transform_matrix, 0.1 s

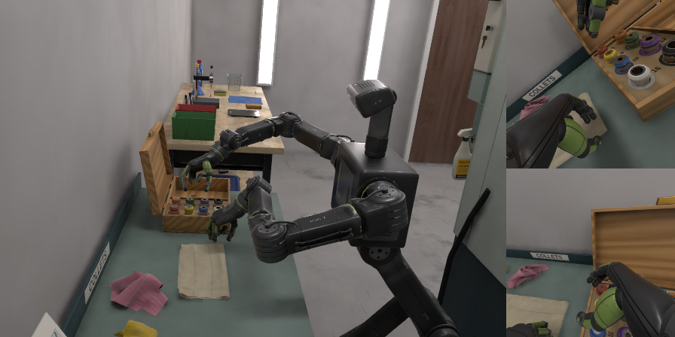R 567 -176 168, 5 65 -76, 100 -8 0, 56, tips 15 11 124, 23 83 125, 7 82 125, -10 40 66, -21 39 59. L 471 -65 39, 2 -5 -100, -100 0 -2, 31, tips 15 -24 124, 24 -70 125, 6 -70 125, -10 -40 66, -21 -39 60. Base. Camera 484 1286 792, -7 -93 -35, -100 5 7
right matrix: 0.057 0.997 0.052 0.567 0.755 -0.077 0.652 -0.176 0.654 0.002 -0.757 0.168; gripper: 0.056; thumb: 0.015 0.011 0.124; index: 0.023 0.083 0.125; middle: 0.007 0.082 0.125; ring: -0.010 0.040 0.066; little: -0.021 0.039 0.059
left matrix: 0.004 -1.000 0.022 0.471 -0.999 -0.005 -0.046 -0.065 0.047 -0.022 -0.999 0.039; gripper: 0.031; thumb: 0.015 -0.024 0.124; index: 0.024 -0.070 0.125; middle: 0.006 -0.070 0.125; ring: -0.010 -0.040 0.066; little: -0.021 -0.039 0.060
base: 0.000 0.000 0.000

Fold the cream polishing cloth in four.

right matrix: 0.058 0.997 0.060 0.567 0.737 -0.083 0.670 -0.178 0.673 0.005 -0.740 0.169; index: 0.023 0.082 0.126
left matrix: 0.003 -1.000 0.022 0.471 -0.999 -0.004 -0.047 -0.066 0.047 -0.022 -0.999 0.035; thumb: 0.015 -0.023 0.124; ring: -0.010 -0.041 0.066; little: -0.021 -0.039 0.059
